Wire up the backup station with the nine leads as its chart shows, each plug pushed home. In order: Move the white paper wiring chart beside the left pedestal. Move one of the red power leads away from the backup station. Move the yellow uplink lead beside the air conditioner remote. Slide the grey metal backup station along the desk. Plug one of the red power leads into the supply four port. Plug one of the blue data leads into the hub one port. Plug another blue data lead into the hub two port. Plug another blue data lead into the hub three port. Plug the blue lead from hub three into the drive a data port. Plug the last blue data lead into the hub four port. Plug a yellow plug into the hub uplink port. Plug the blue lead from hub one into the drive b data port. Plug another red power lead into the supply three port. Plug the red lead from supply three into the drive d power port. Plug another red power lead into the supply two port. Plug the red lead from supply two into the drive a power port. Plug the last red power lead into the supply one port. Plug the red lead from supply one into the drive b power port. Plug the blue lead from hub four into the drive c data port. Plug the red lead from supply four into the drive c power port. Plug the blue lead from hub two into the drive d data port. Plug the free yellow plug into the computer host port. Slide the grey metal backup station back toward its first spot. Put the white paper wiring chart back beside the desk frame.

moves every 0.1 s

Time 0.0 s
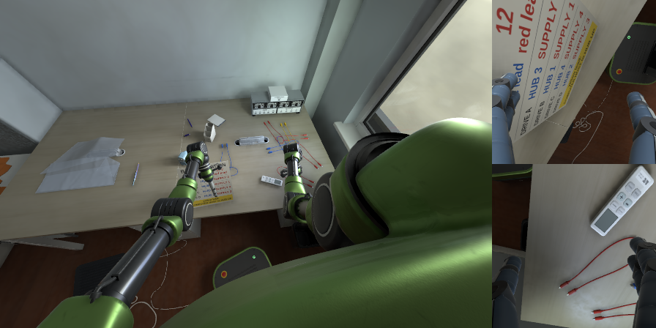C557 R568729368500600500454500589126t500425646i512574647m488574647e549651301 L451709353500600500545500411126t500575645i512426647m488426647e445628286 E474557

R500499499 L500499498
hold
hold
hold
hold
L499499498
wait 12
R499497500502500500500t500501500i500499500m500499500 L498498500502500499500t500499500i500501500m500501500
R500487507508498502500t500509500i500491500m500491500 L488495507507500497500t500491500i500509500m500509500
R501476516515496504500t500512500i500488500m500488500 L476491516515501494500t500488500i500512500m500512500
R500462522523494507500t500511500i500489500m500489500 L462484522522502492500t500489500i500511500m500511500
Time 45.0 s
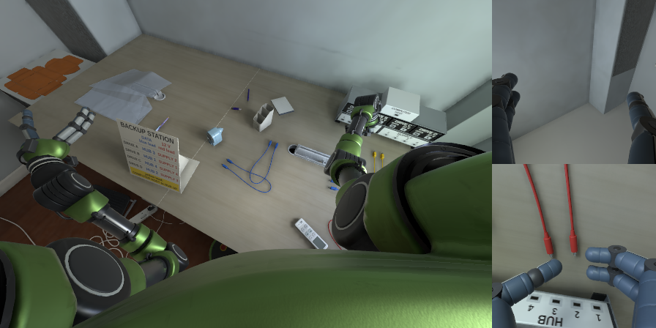C562 R648682393502600507401501515025t500479630i512520630m488520630e586626317 L368586334488487598402489487126t500575646i512426647m488426647e438655239 E488562

hold
hold
hold
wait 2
R499499499
R498498499
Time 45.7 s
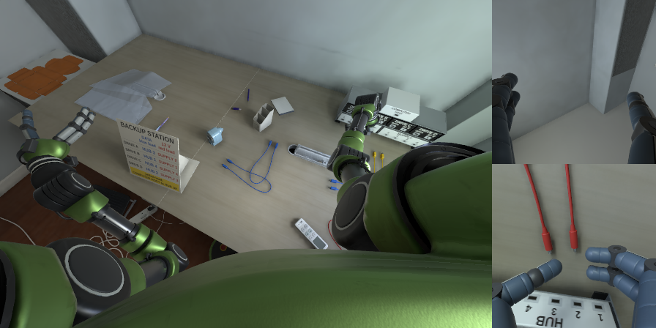C562 R648682395501600508401500515025t500479630i512520630m488520630e587625318 L368586334488487598402489487126t500575646i512426647m488426647e438655239 E488562

hold
hold
hold
R499510496500501500500
R499520493
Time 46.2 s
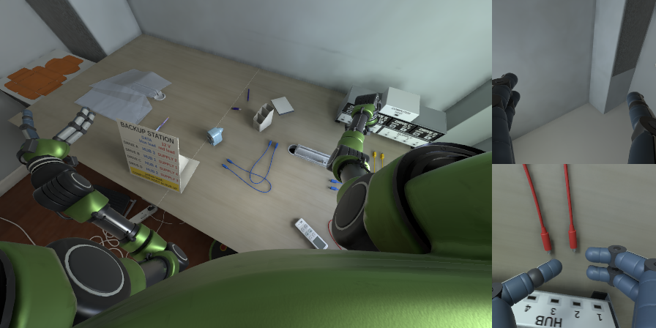C562 R648683395501600508401500515025t500479630i512520630m488520630e587625318 L368586334488487598402489487126t500575646i512426647m488426647e438655239 E488562

R499525492
R499522494
R499517496
R499513497
R499510498
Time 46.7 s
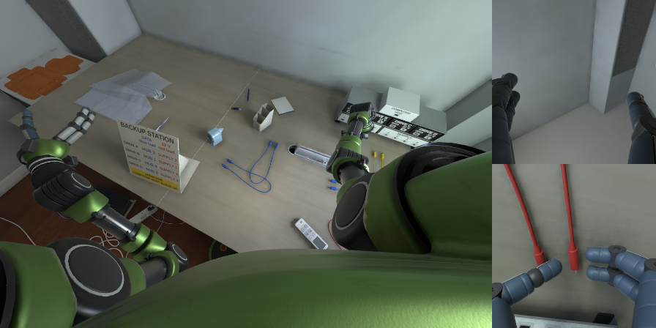C562 R648693393501600507401500515025t500479630i512520630m488520630e587626317 L368586334488487598402489487126t500575646i512426647m488426647e438655239 E488562

R499509499
R499507499
R499506499
hold
hold
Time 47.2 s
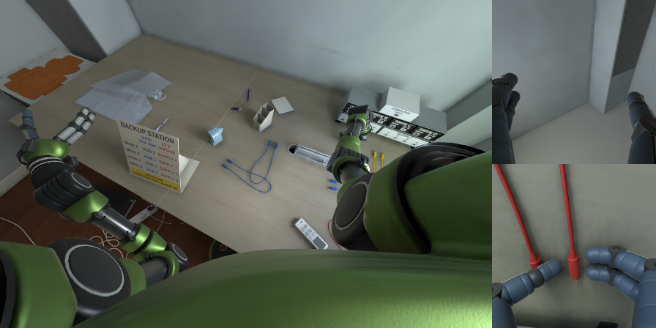C562 R648696393501600508401500515024t500479629i512520630m488520630e587625318 L368586334488486598402489487126t500575646i512426647m488426647e438655240 E488562

hold
hold
Rt500504500i500495500m500495500
R499502499
Rt500504500i500495500m500495500
Rt500504501i500495500m500495500
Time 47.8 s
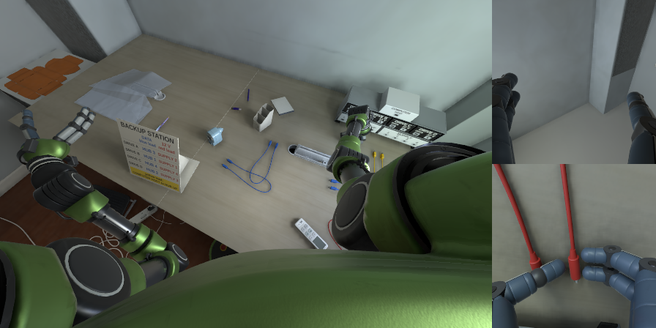C562 R648696393502600508401500515017t500482629i512516630m488516630e587625318 L368586334488486598402489487126t500575646i512426647m488426647e438655240 E488562

Rt500504501i500495500m500495500
Rt500504501i500495500m500495500
Rt500504501i500495500m500495500
Rt500499501i500495500m500495500
Rt500504497i500497498m500497498
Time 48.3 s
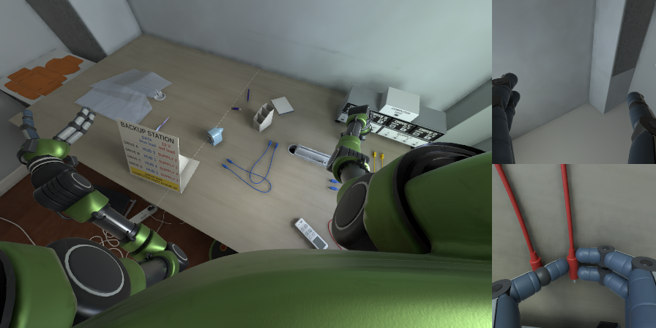C562 R648696393502600508401500515007t500486629i512510631m488510631e587625318 L368586334488486598402489487126t500575646i512426647m488426647e438655240 E488562

Rt500510493i500493495m500493495
Rt500515489i500490493m500490493
Rt500513491m500491494
Rt500512493m500490495
Rm500490494
hold
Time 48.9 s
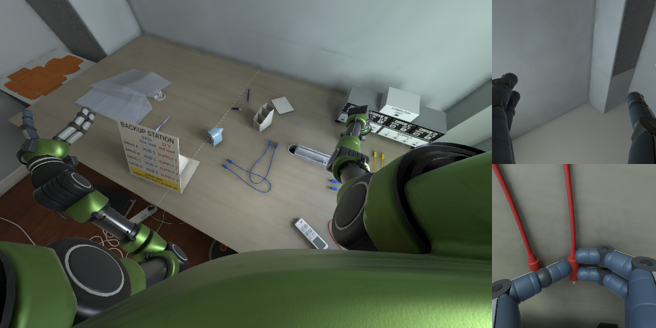C562 R648697393501600508401500515004t500489626i512510629m488509630e587625318 L368586334488486598402489487126t500575646i512426647m488426647e438655240 E488562

hold
R499495499
R499489498
R500478499501500499500t500510494i500491495m500491495
R500468499502500498500t500508496i500493496m500493496
R500458498504500496500
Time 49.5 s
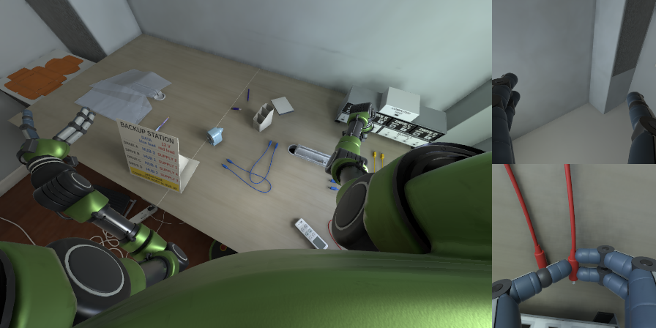C562 R648690393502600509401501515004t500489627i512510630m488509630e586627316 L368586334488487598402489487126t500575646i512426647m488426647e438655239 E488562

R498453496506499494500
R497451494508498491500t500510495i500492496m500492496
R497450493509498489500t500511494i500490495m500491495
R497450492509498488500t500512492i500489494m500490494
R497450491508499488500m500489494
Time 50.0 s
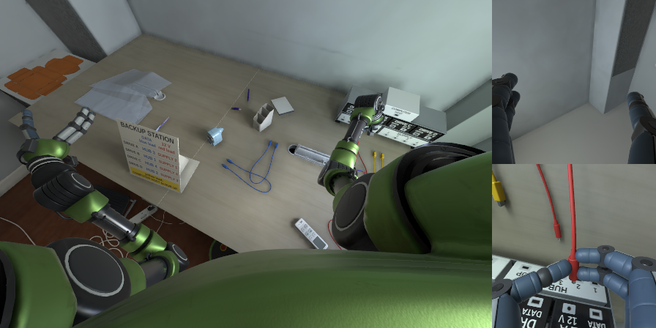C562 R647669391515597521402513514003t500489627i512510630m488510630e581636308 L368586334488486598402489487126t500575646i512426647m488426647e438655240 E488562

R497451491507499488500
R497451491507500489500t500512493
R497451490507500490500
R497451488506500490500
R496451486506501490500
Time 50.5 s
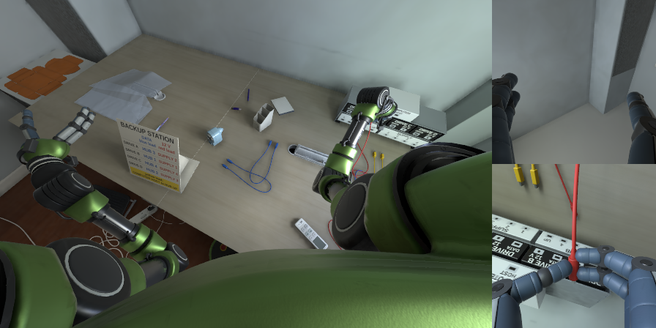C562 R647646387531590532405528516003t500490627i512510630m488510630e577640304 L368586334488487598402489487126t500575646i512426647m488426647e438655240 E488562

R496451485506501490500
R495452485506501491500
R495453484506502491500
R495453483506502491500t500511494i500490494m500490494
R496453482506502491500t500511493i500489494
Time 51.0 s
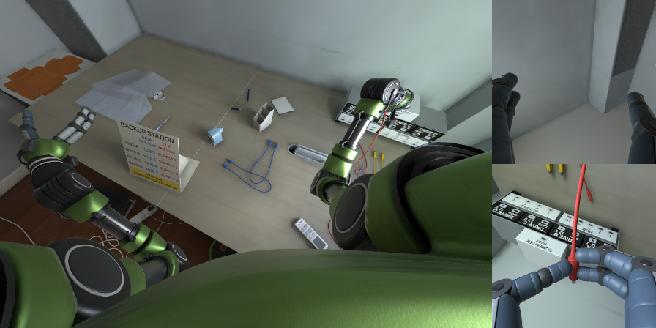C562 R645627381543581539410538520003t500490627i512510630m488510630e575641303 L368586334488486598402489487126t500575646i512426647m488426647e438655240 E488562

R496454482506503492500t500508496i500492496m500492496
R496454482506503492500
R495454482506503492500
R495454481506503493500
R495454480506504493500
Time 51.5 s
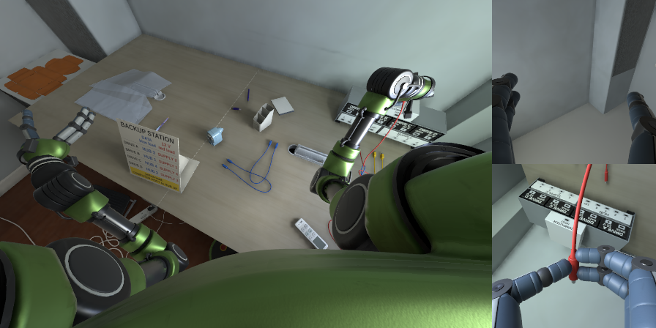C562 R643604373556570545417548529004t500489628i512510631m488510631e575640305 L368586334488486598402489487126t500575646i512426647m488426647e438655240 E488562

R495454479507504493500
R494454479507504493500
R494454479507504493500
R495453479507504494500
R495453480508504494500
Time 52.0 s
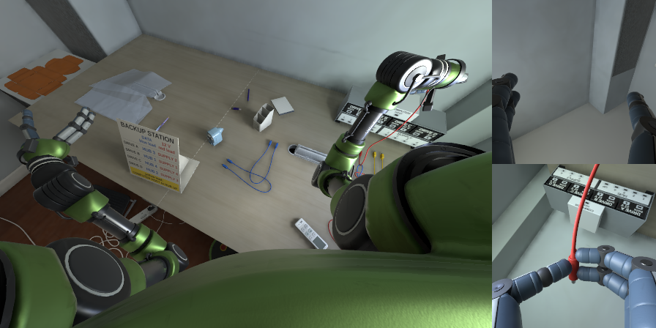C562 R641583364565559548424552539004t500489628i512510631m488510631e576636310 L368586334488486598402489487126t500575646i512426647m488426647e438655240 E488562

R496452480508505494500
R495453480508505494500
R495452480508505495500
R495453481508504495500
R496453481508504496500
